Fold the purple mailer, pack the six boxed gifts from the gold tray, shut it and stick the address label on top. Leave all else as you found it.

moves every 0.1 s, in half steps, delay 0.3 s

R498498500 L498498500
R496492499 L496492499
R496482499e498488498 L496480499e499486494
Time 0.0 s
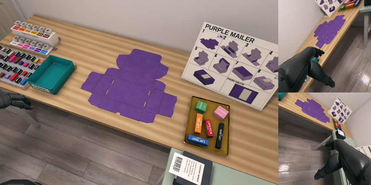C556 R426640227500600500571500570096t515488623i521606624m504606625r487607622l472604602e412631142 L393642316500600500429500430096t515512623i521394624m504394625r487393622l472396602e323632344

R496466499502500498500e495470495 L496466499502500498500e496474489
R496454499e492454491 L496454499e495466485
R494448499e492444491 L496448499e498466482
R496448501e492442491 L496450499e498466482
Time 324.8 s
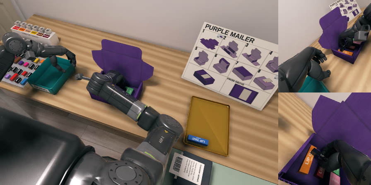C556 R472679378505599513533486593022t515528624i521565625m504565625r487566621l472567610e526642301 L422654386526596490425514436036t515479624i521428625m504428625r488427622l472425609e345645324

R536442476498500500500t500497500i500503500m500503500r500502500l500503500e534478497
R561468461496500501500e557484472
R581484450496500503500m500503500r500503500l500503500e573490450
R592496442496500503500t500498500i500502500m500502500e580492432
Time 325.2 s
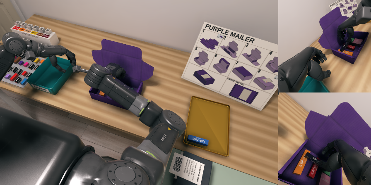C556 R475665377505599513533486593023t515528624i521566625m504566625r487566621l472568610e528638304 L422654386526596490425514436036t515479624i521428625m504428625r488427622l472425609e345645324

R592494440496498501500
R590494440496498501500
R588496443496500501500
R590496440494500501500
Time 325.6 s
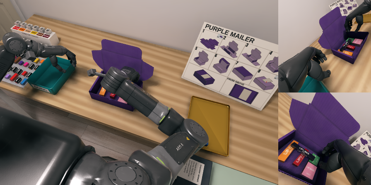C556 R492661366504599511533489594029t515525624i521569625m504569625r487569621l472571610e542636294 L422654386526596490425514436036t515479624i521428625m504428625r488427622l472425609e345645324

R589496438494498501500e567456408
R589498436e561446401
R584500435496500501500e552442397
R584500433496500503500
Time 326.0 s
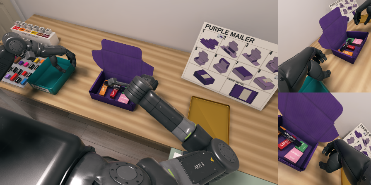C556 R511661354503600507532492594030t515525624i521569625m504569625r487569621l472571609e558631276 L422654386526596490425514436036t515479624i521428625m504428625r488427622l472425609e345645323

R582502432496498503500
R582502432496498501500
R582502432494500501500
R582502434494500501500
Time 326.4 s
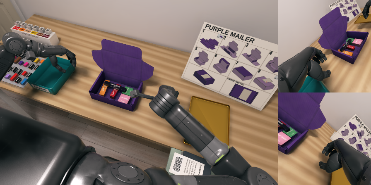C556 R530661340502600505531495595030t515525624i521569625m504569625r487569621l472571610e569618254 L422654386526596490425514436036t515479624i521428625m504428625r488427622l472425609e345645323

R582504434496498501500
R580508434496498501500
R580516434
R572538442
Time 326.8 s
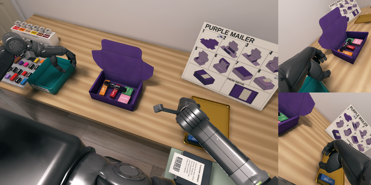C556 R548662326501600502530498595030t515525624i521569625m504569625r487569621l472571609e574599234 L422654386526596490425514436036t515479624i521428625m504428625r488427622l472425609e345645323

R559556451
R535540470498500500500
R512514491
hold
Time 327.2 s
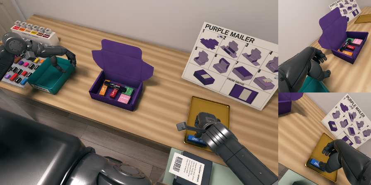C556 R564668312501600500530500596030t515525624i521569625m504569625r487569621l472571609e572581223 L422654386526596490425514436036t515479624i521428625m504428625r488427622l472425609e345645323

hold
hold
hold
R498498502
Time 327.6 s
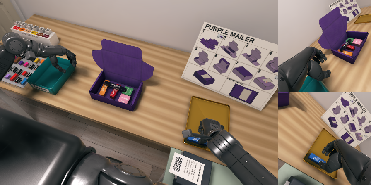C556 R567672310500600500530500596030t515525624i521569625m504569625r487569621l472571609e571580222 L422654386526596490425514436036t515479624i521428625m504428625r488427622l472425609e345645323

R497498505
hold
hold
hold
R498520502
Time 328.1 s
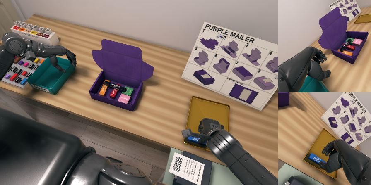C556 R567672310500600500530500595030t515525624i521569625m504569625r487569621l472571609e571580222 L422654386526596490425514436036t515479624i521428625m504428625r488427622l472425609e345645323

R501538504500502500500
R500542502
R500536502
R498532502
